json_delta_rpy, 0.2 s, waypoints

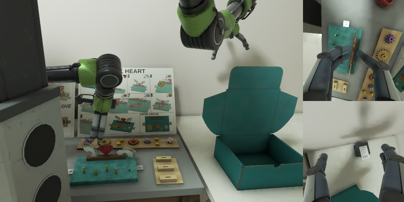R 729 -423 348, 56 -20 -81, 21 -91 37, 126, tips 0 -75 146, 12 74 147, -12 74 147. L 236 -14 103, -20 14 -97, 89 45 -12, 14, tips 0 16 146, 12 -15 146, -12 -15 147. Base. Camera -356 -356 463, 91 24 -33, 27 -96 3

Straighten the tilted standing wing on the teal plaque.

{"right": {"position": {"x": 0.1, "y": -0.3, "z": -0.2}, "rotation": {"roll": -0.1, "pitch": 0.1, "yaw": 0.0}}, "left": {"position": {"x": 10.8, "y": -24.5, "z": 23.4}, "rotation": {"roll": -10.2, "pitch": -2.7, "yaw": 15.3}, "grip": 0.12, "thumb": {"thumb_x": 0.0, "thumb_y": -0.1, "thumb_z": 0.0}, "index": {"index_x": 0.0, "index_y": -0.1, "index_z": 0.0}, "middle": {"middle_x": 0.0, "middle_y": -0.6, "middle_z": 0.0}}, "base": {"forward": 0.1, "left": 0.0, "turn_left": 0.0}}
